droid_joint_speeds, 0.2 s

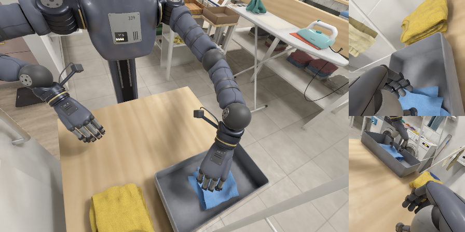R joints 67 82 -79 135 53 -38 47, 445 -214 901, 12 24 -96, 91 37 21, 31, tips 15 24 124, 21 69 125, 4 70 125, -13 70 122, -28 72 109. L joints 74 12 -60 47 72 -62 -35, 733 63 881, 13 10 -99, -52 85 2, 31, tips 14 -23 124, 23 -69 127, 3 -68 127, -12 -68 122, -28 -70 110. Torso joints 626. Base. Camera 814 -160 1389, -52 36 -77, 44 89 12

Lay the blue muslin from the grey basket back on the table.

[0.00, 0.00, 0.00, 0.00, 0.00, 0.01, 0.00, 0.68, 0.000, 0.000, 0.000, 0.000, 0.000, 0.000, 0.000, 0.000, 0.000, 0.000, 0.000, 0.000, 0.000, 0.000, 0.000, 0.01, 0.02, -0.03, 0.06, -0.32, 0.14, 0.81, 0.61, 0.000, 0.000, 0.000, -0.003, 0.002, -0.008, -0.001, -0.011, 0.000, -0.001, -0.017, 0.000, 0.004, -0.019, -0.004, 0.001, 0.000, 0.000, 0.00]
